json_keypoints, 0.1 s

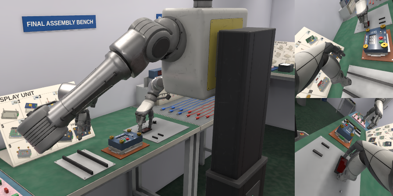R 478 -185 823, 0 0 -100, -2 100 0, 42, tips 12 10 134, 17 88 136, 7 47 72, -11 44 63. L 506 179 910, 0 0 -100, -64 77 0, 84, tips 11 -1 133, 26 -101 135, 7 -101 135, -11 -43 71. Base. Camera -497 898 1418, 64 -72 -28, -75 -66 0
{"right": {"points": [478.0, -185.0, 942.7, 478.4, -215.8, 822.6, 477.0, -154.0, 822.7], "thumb": [11.8, 9.6, 134.1], "index": [16.6, 88.2, 135.7], "middle": [6.8, 47.0, 71.8], "ring": [-10.7, 44.3, 63.2]}, "left": {"points": [506.1, 179.2, 1030.0, 473.1, 219.0, 909.9, 539.5, 139.5, 910.0], "thumb": [10.5, -1.1, 133.4], "index": [26.1, -100.9, 135.2], "middle": [7.3, -101.0, 135.3], "ring": [-10.7, -43.3, 71.4]}, "base": [0.0, 0.0, 0.000]}

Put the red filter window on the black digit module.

{"right": {"points": [477.5, -183.9, 958.8, 477.8, -207.3, 838.7, 476.7, -160.1, 838.8], "thumb": [12.7, 23.6, 133.3], "index": [17.5, 74.1, 134.6], "middle": [6.8, 47.0, 68.8], "ring": [-10.7, 44.7, 61.2]}, "left": {"points": [506.1, 179.3, 1029.9, 473.0, 219.1, 909.9, 539.6, 139.3, 910.0], "thumb": [10.7, -1.2, 133.5], "index": [26.0, -100.6, 135.2], "middle": [7.3, -101.1, 135.3], "ring": [-10.7, -43.3, 71.5]}}
